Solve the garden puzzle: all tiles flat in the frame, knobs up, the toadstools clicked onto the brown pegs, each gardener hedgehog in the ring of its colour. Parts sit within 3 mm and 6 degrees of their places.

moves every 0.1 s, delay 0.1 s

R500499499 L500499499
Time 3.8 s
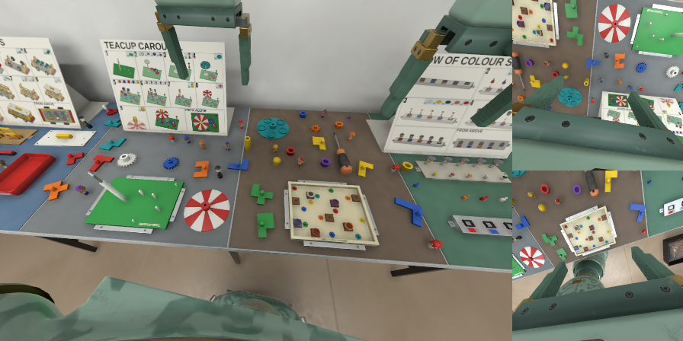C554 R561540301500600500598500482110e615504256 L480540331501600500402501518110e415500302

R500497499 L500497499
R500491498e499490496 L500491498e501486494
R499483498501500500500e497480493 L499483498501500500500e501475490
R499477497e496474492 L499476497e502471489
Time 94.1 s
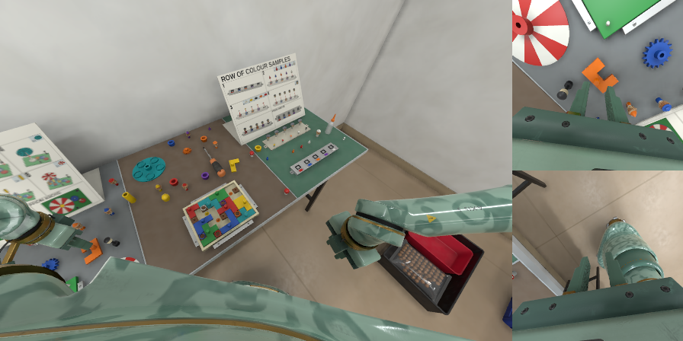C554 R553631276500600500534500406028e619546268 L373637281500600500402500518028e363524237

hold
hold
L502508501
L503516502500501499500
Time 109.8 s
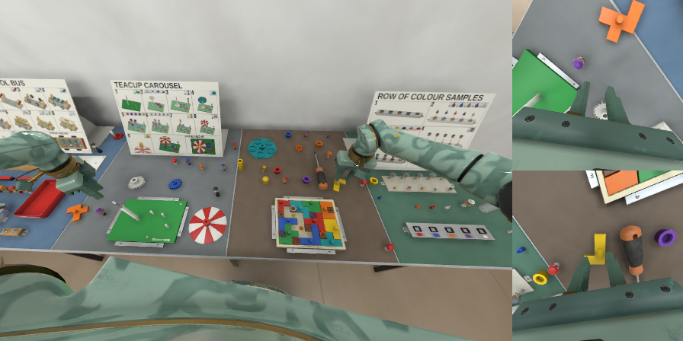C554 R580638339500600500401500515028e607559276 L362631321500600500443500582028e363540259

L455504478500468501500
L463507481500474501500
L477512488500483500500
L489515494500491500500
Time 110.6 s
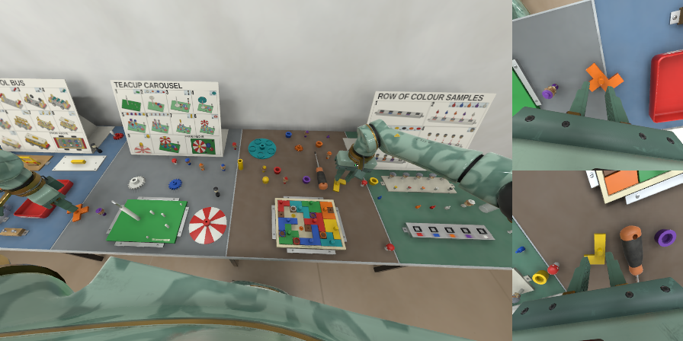C554 R580638339500600500401500514028e607559276 L342637312500600500410500544028e363539257

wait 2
R499500500
hold
L500500500
hold
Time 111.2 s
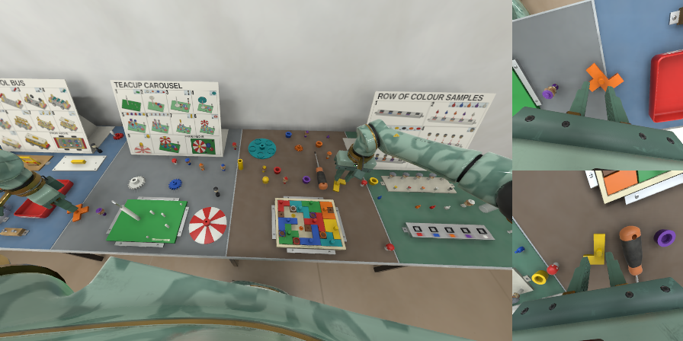C554 R580639339500600500401500514028e607559276 L342637312500600500411500545028e363539257

hold
R498508500
R497515499500500499500
R498515499
R499512500500500500492
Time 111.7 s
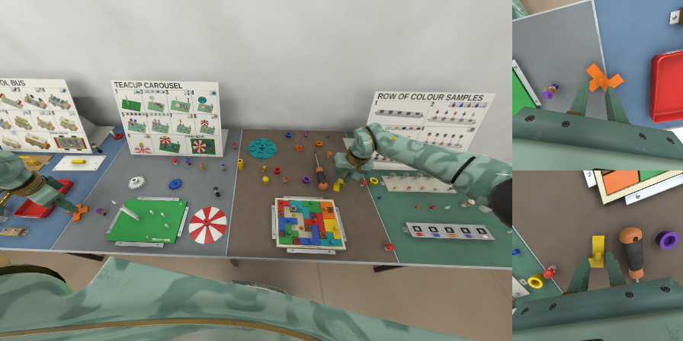C554 R579642339500600500401500514028e606561277 L342637312500600500411500545028e363539257

hold
R500501500
hold
R500500499500500500480
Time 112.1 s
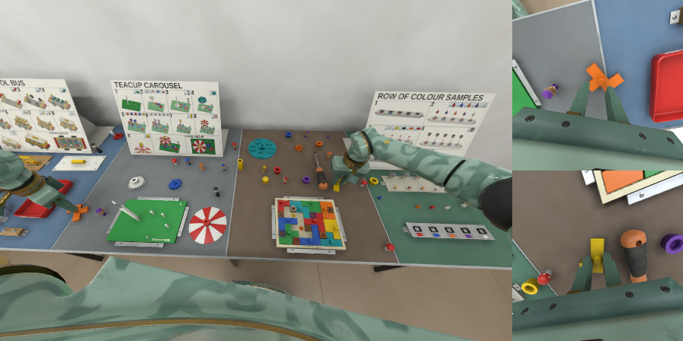C554 R579645339500600500401500514020e604563277 L342637312500600500411500545028e363539257

hold
hold
hold
R500498500
R500487499
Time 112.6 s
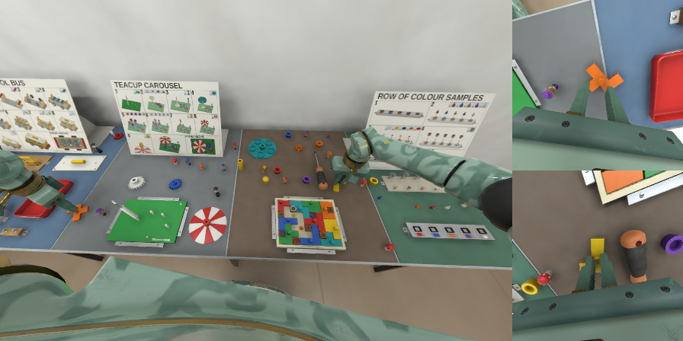C554 R579645339500600500401500514011e605563277 L342637312500600500411500545028e363539257

R499475498500498500500
R491467493500486500500
R482467487499473500500
R473476480499464500500
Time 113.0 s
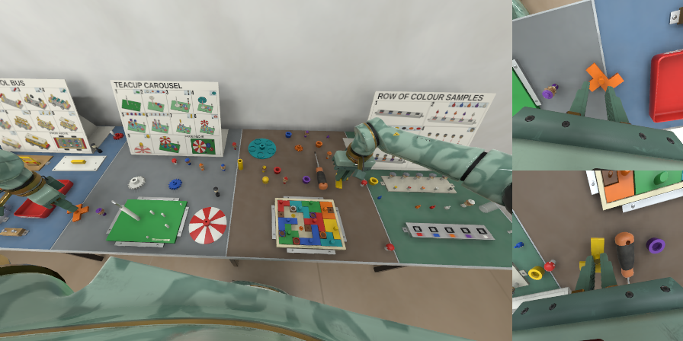C554 R576634337500600501400500500011e608557276 L342637312500600500411500545028e363539257

R467488475499459500500
R463495472499456500500
R462499471499455500500
R462500472499456500500
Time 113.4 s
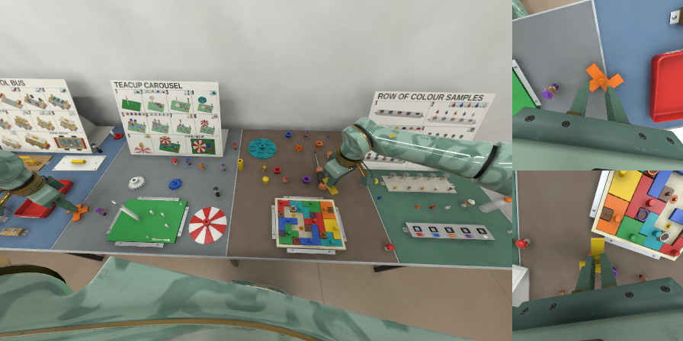C554 R562629326501600500419501441011e610551277 L342637312500600500411500545028e363539257

R462501472499456500500
R462501472499456500500
R463502473499457500500
R466506475499459500500
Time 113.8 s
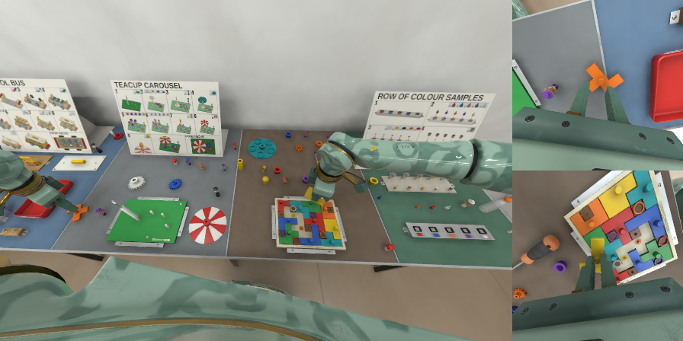C554 R545630314501600500473500404011e605549281 L342637312500600500411500545028e363539257

R471510479499464500500
R482515486499476500500
R492517494500488501500
R498511498
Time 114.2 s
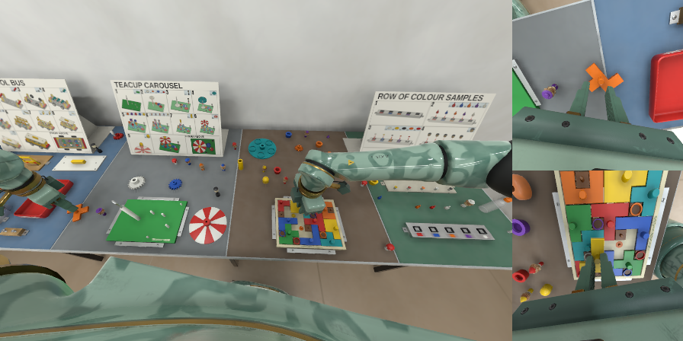C554 R534636306501600500520500402011e597551286 L342637312500600500411500545028e363539257

R500503499500499500500
hold
hold
hold
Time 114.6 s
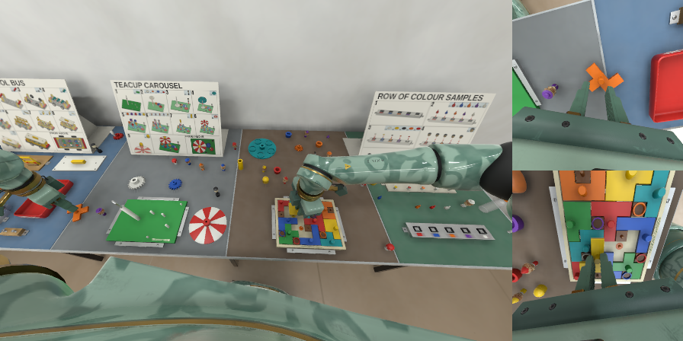C554 R534637306501600500521500402011e597551286 L342637312500600500411500545028e363539257

R498500500
R496500500
R494500500
R494499500
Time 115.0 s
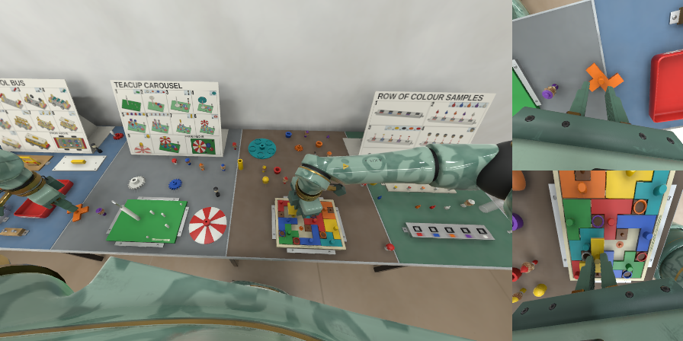C554 R533637306501600500520500402011e595552286 L342637312500600500411500545028e363539257

R495499499
R496500499
R497503500
R499505500
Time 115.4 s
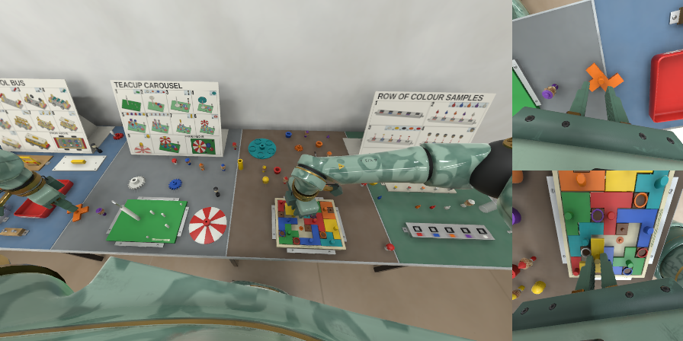C554 R531637306501600500520500402011e594552287 L342637312500600500411500545028e363539257

R500506500
R501505500
R501505499
R500505499
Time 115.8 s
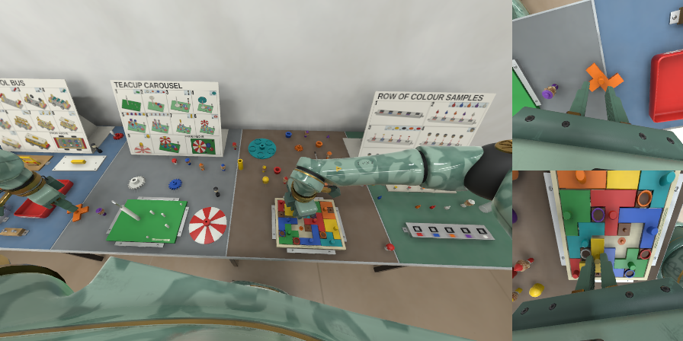C554 R531640306501600500520500402011e594554287 L342637312500600500411500545028e363539257

R500506499
R500506500
R500505500
R500505500
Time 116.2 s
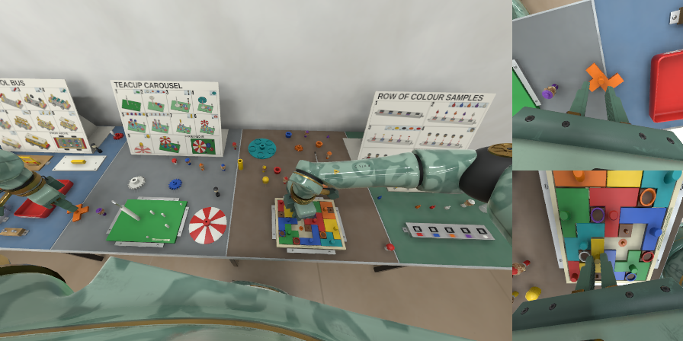C554 R531642306501600500520499402011e593555287 L342637312500600500411500545028e363539257

R500504500
hold
hold
R501501499500501500500 L497508499
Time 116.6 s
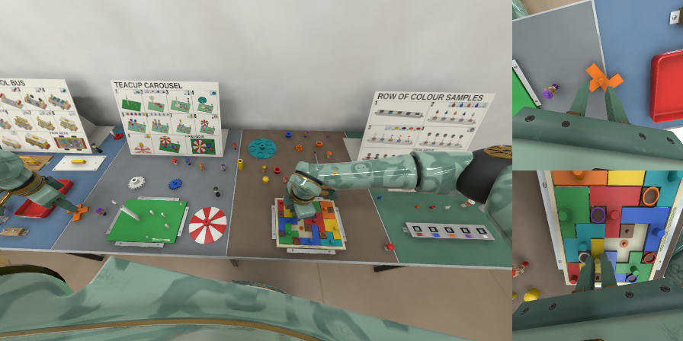C553 R531643307500600500520500402011e593556287 L342637312500600500411500545028e363539257

L494515498
L495515498
L498511499500500500492
L500506499
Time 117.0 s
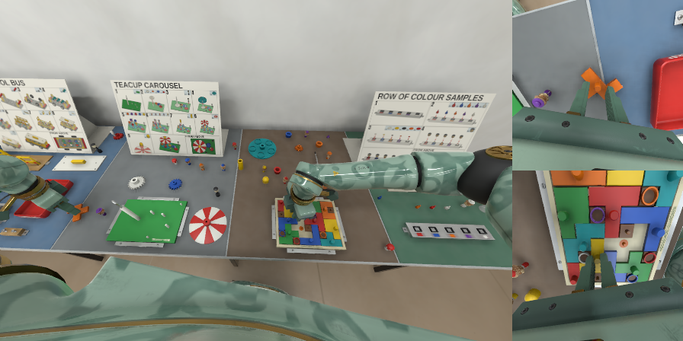C554 R531643306500600500520500402011e593556287 L341643311500600500411500545028e364542260

hold
hold
R500501500500500500510 L500500500500500500480
R500501500500500500507
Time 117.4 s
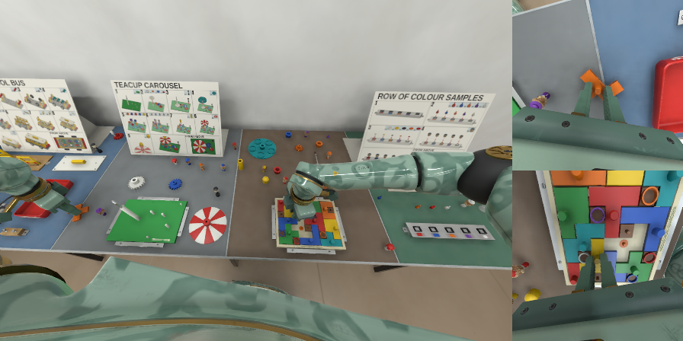C554 R531643306500600500520500402016e593556287 L340644311500600500411500545012e364543260

hold
hold
R500498499 L501498500
R501489499 L501487500
R504478501500500500518 L503475501500501500500
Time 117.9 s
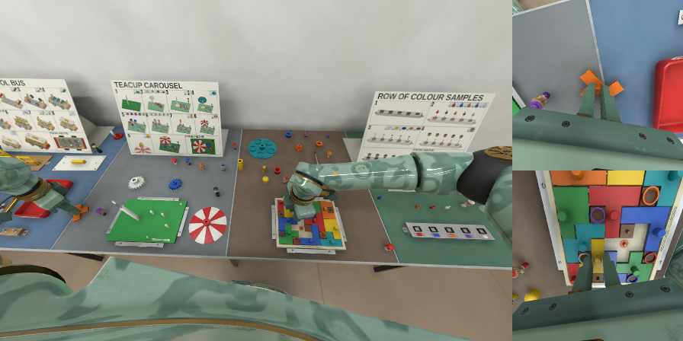C554 R531643306500600500520500402018e593556287 L340644311500600500411500545011e364543260

R517474507500503500500 L514468504500509500500
R531477513500507500500 L529468510500517500500
R544486518500508501500 L543476516500525499500
R551494521500509501500 L552487519499529499500
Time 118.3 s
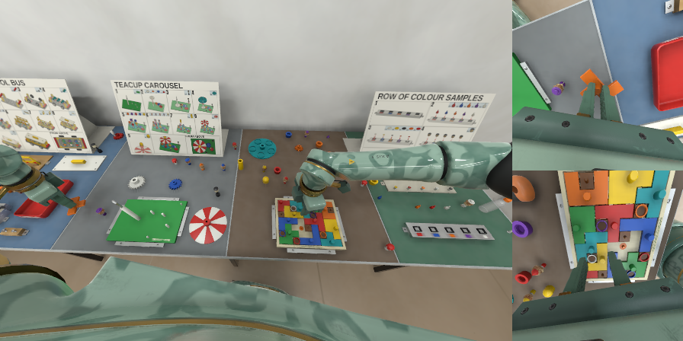C553 R540633311500600500513500401036e603548282 L349630315500600500420499560011e363535255

R553499522500509500500 L557495520499531499500
R553499523500509500500 L557498520500531499500
R553499523500509500500 L558500518500531499500
R553499523500509500500 L559500515500531499500
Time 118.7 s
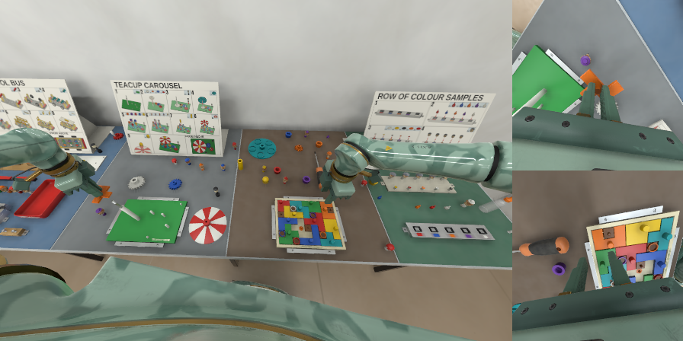C554 R561632319499600500501500400036e611547276 L371628322500600500451500587011e363538259

R553499523500509499500 L560500509500531500500
R552499523501509499500 L560500504500531500500
R550499521501509500500 L560500498500531499500e508511520
R548500520501509500500 L560500493500531499500e509511520
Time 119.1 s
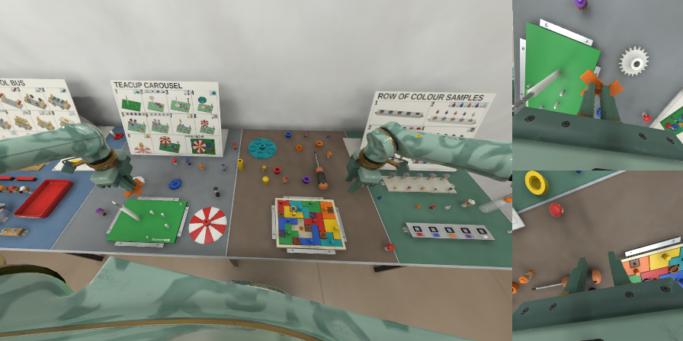C554 R587632331500600500486500401036e616547271 L400628326500600500502500600011e367547269

R541503518500507500500 L559499490500531499500
R532506514500505499500 L559501486499530499500
R520510509501504499500 L559500486499531500500
R510513504 L558500486500531500500
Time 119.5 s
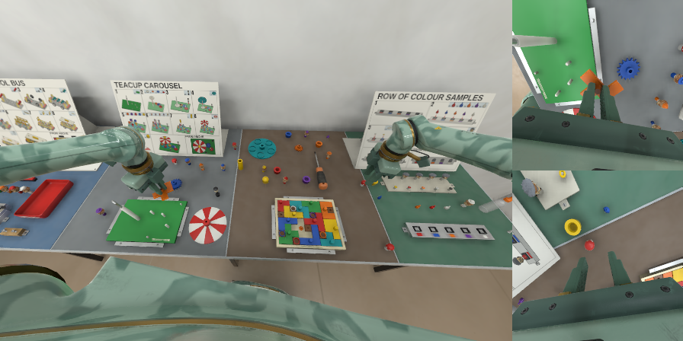C554 R603634338500600500476500403036e614549273 L426628321500600500547500588011e373554279

R504510501 L560500486500531499500
L560499486500530499500
L559499486500530499500
L559500486499531499500
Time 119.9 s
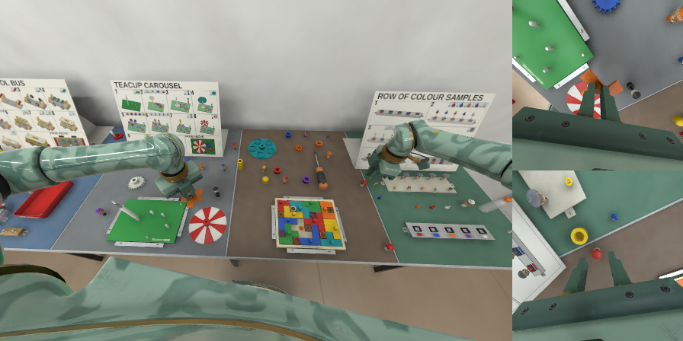C554 R605638338500600500475500403036e613551273 L449628316500600500579500562011e382562289

L559500486499531500500
L559499486500531500500
L560499486500531499500
L559499485500531499500
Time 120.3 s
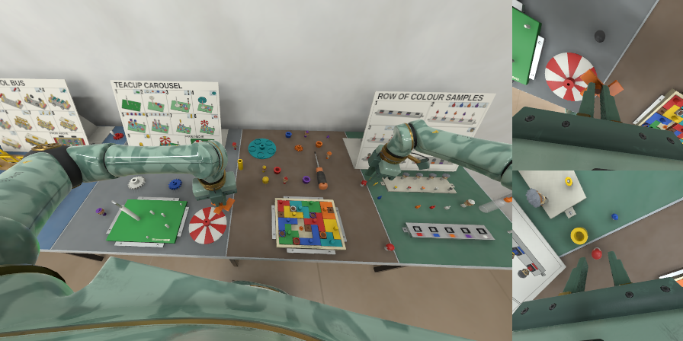C554 R605638338500600500475500403036e613551273 L475628310499600500598501519011e403570303

L558499485500530499500
L559499486500530499500
L559500486500531499500
L558500486500531499500
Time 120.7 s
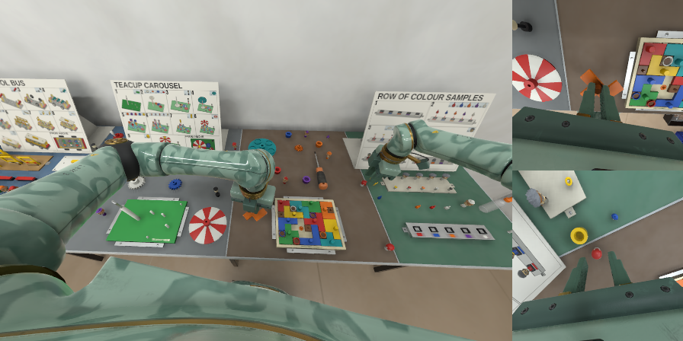C554 R605638338500600500475500403036e613551273 L504628303499600500594500466011e435574310

L557501486500530499500
L554502487500528499500
L547506489500525499500
L537511491500520498500e534513483
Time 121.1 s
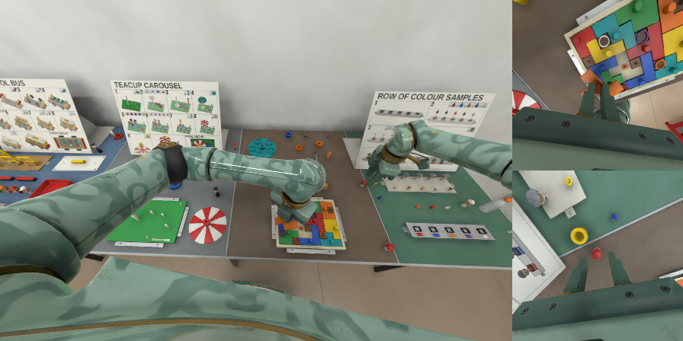C554 R605638338500600500475500403036e613551273 L525628297499600500574501432011e454576308

L521516494500513498500e518515485
L508517498500506499500e506513489
L501511500
hold
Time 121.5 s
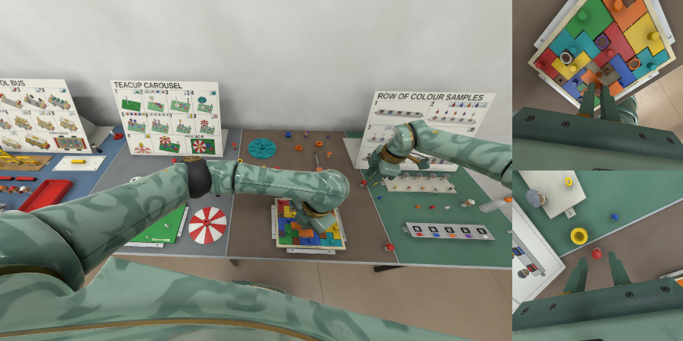C554 R605638338500600501475500403036e613551273 L536634295500600500557500418011e464580302

hold
hold
L500500500500500500500
hold
L502500501
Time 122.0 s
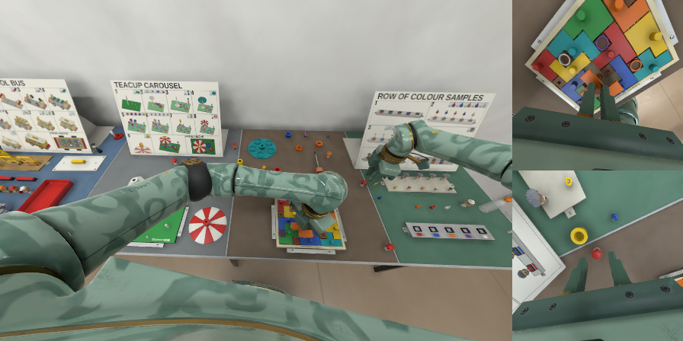C554 R605638338500600500475500403036e613551273 L536635295500600500557500418011e464581302

L503499502500499500500
L504499502
L503501502
L501504501
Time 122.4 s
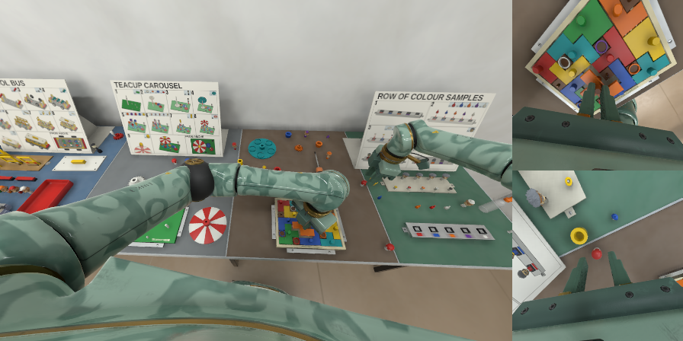C554 R605638338500600500475500403036e613551273 L538636296500600500558500419011e465581301

L500505499
L500505499
L500505499
L499505500
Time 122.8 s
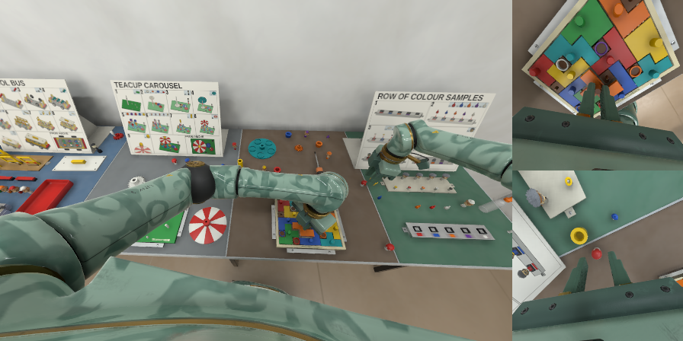C554 R605638338500600500475500403036e613551273 L538638296500600500558500418011e466582301

L499505500
L500505500
L500505499
L500505499
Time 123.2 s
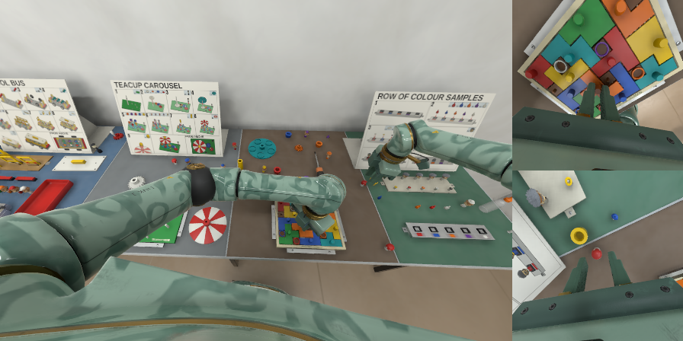C554 R605638338500600500475500403036e613551273 L538640296500600500558500419011e465583300

L500505500
hold
hold
R500501500
R499509501499500500500
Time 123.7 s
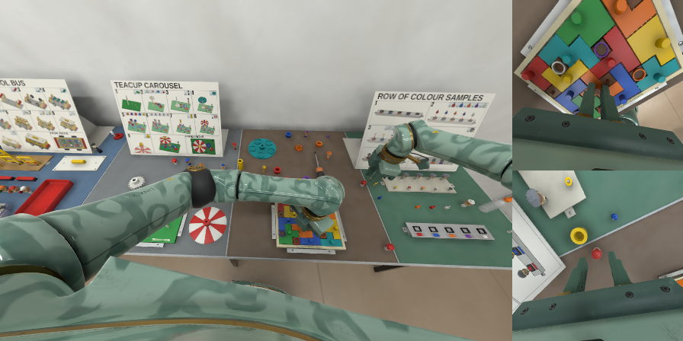C553 R605638338500600501475500403036e613551273 L538642296500600500558500419011e466584299

R499516502
R499516502
R500513501500500500492
R500507500
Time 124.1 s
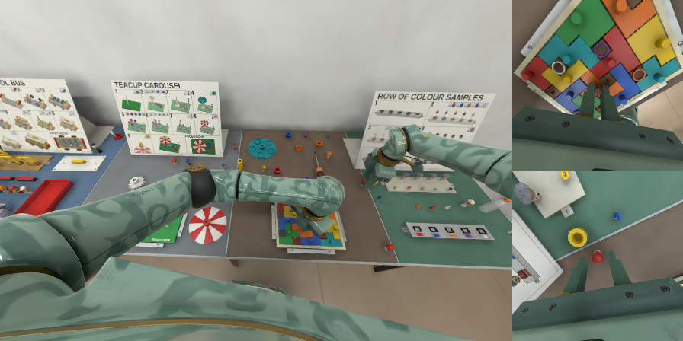C554 R605643339500600499475499403036e610555275 L538642296500600500558500419011e466584299

R500502500
hold
R500499500500500500472 L499501500500500500510
L499501500500500500507
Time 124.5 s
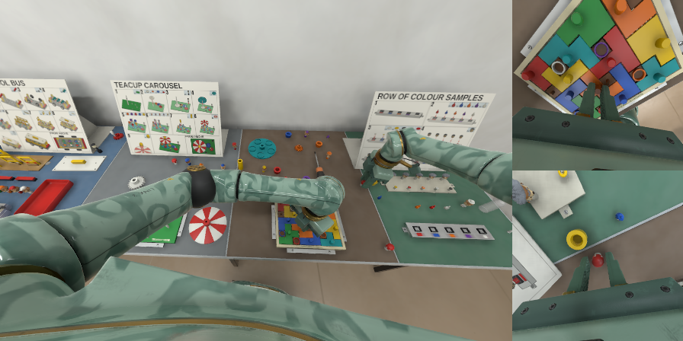C554 R605645339500600499475499403019e609556275 L538642296500600500558500419011e465584299

hold
hold
R500498499 L500497499
R500488499 L499487500500499501500
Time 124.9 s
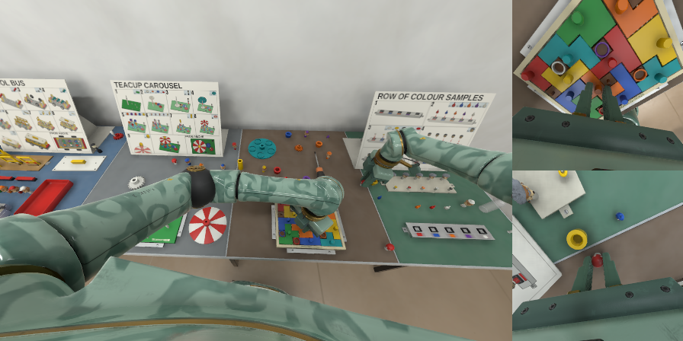C554 R605645339500600499475499403018e609556275 L538642296500600500558500419018e465584299

R498477498 L495476503500497501518
R491468493 L481473511501488500500
R481465486500501500500 L464478520501479500500
R468474478 L453487527500474500500
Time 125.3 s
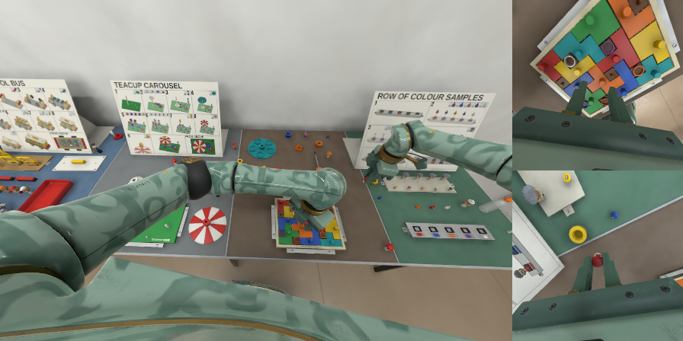C554 R603637338500600500475500403018e613550273 L534634298500600501565501424036e461580304

R458486471499501500500 L447495531499472500500
R454496467499502500500 L445499531499472501500e446497507
R452500466 L444500531500471501500
R453501467499502501500 L444500530500471501500
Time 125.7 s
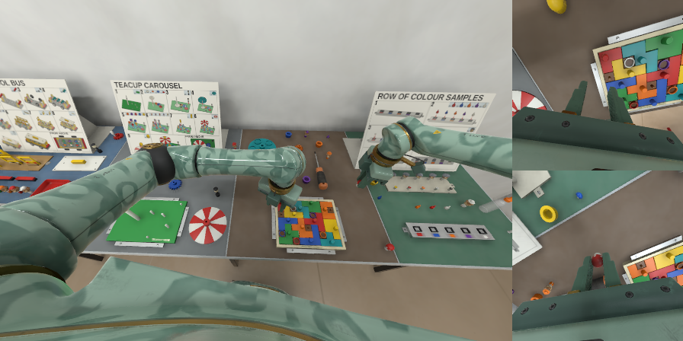C554 R587629327501600500473501404018e619544268 L513630311500600500589500455036e440576309

R456502469 L444500531500471501500
R464508475499501500500 L445500531500472500500
R472513481 L445500531500472501500
R484516489 L446500531500472501500
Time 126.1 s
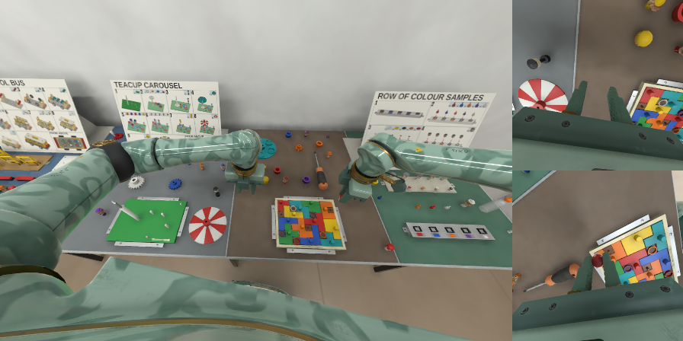C554 R568630314500600500471500404018e617546270 L489630325500600500600500498036e418573308

R494517495 L446500531501472501500
R499511498 L446499530501472501500
L445499530500472500500
L445499531500472500500
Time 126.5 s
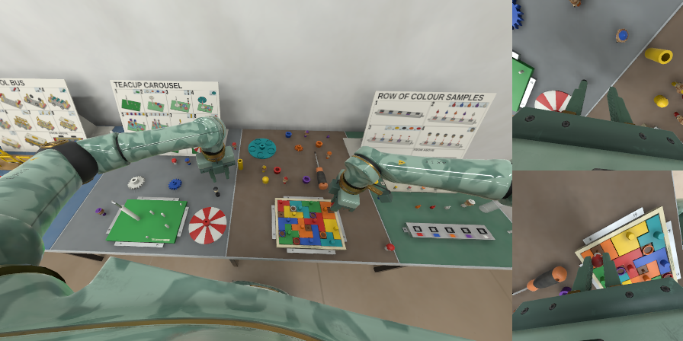C554 R564637311500600499471499404018e615550271 L465630338500600500592500539036e402568303

L445500530501472501500
L446499530501472501500
L446499530501472500500
L448499530501473500500
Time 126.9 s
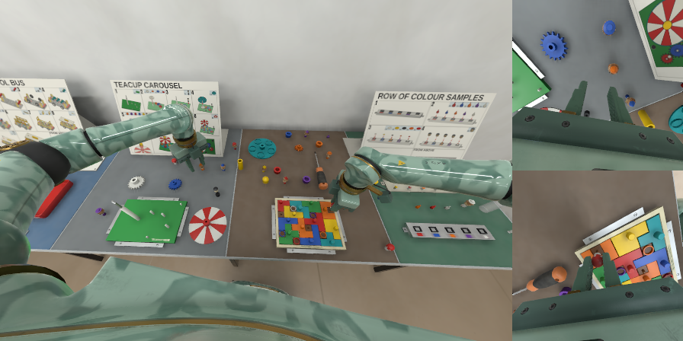C554 R564637311500600499471499404018e616550271 L441630352500600500567500574036e393564298

L450500528500474501500
L456502525500477501500
L465505521501481501500
L477510514501487501500
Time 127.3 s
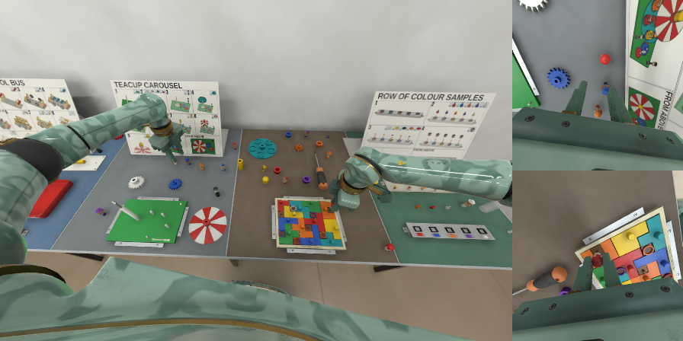C554 R564637311500600499471499404018e616550271 L417631366500600499530501595036e393563299

L488513507501494501500
L496509502501498500500
hold
hold
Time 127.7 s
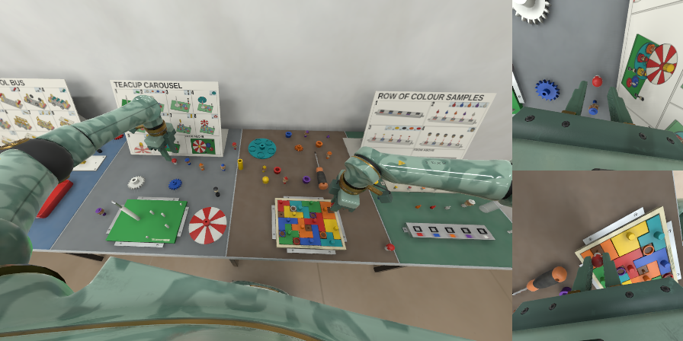C554 R564637311500600499471499404018e616550271 L412635369500600500521500598036e395564300

hold
R500500500 L501500500
R500502500
R500504499
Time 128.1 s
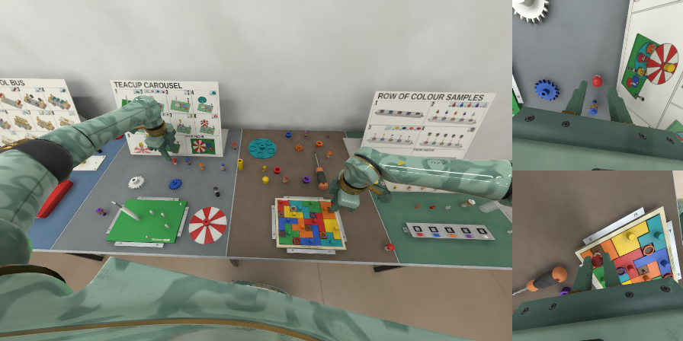C554 R564637311500600499471499404018e616550271 L412635369500600500521500598036e395564300

R500505499
R500505499e499500501
R500505500e499500501
R500505500501501500500e499502500
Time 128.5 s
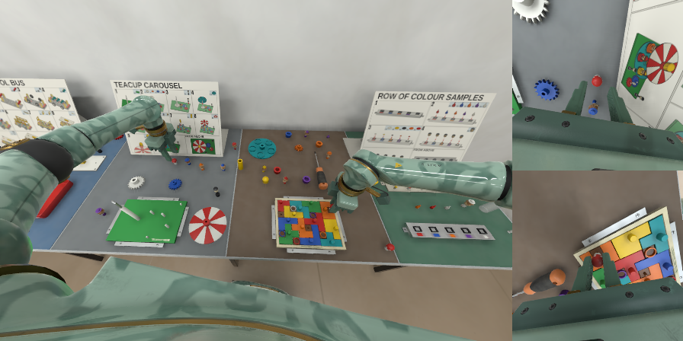C554 R564639311500600499471499404018e615551271 L412635369500600500521500598036e395565300

R500506500
R500507500
R500508500
R500508500
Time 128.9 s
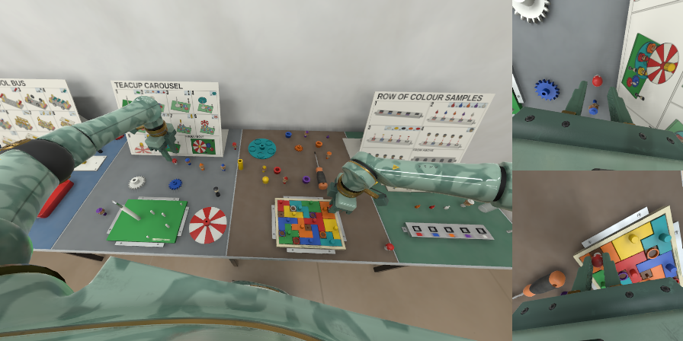C553 R564641311500600500470500405018e615552272 L412635369500600500521500598036e395565300

hold
hold
R500501500
R500499500
hold
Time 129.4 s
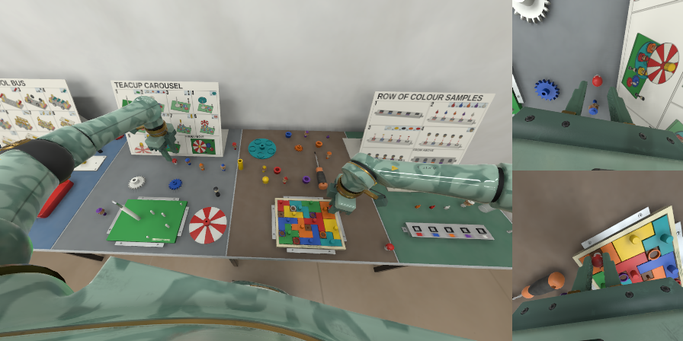C553 R564642311500600500470500405018e615552272 L412635369500600500521500598036e395565300

hold
L499509499
L498518499
L499519499
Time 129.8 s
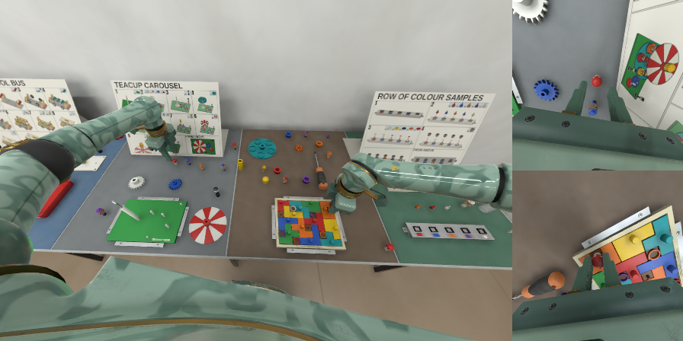C554 R564642311500600500470500405018e615552272 L412637369500600500521500598036e396565300

L500513499500500500492
L500507499
hold
hold
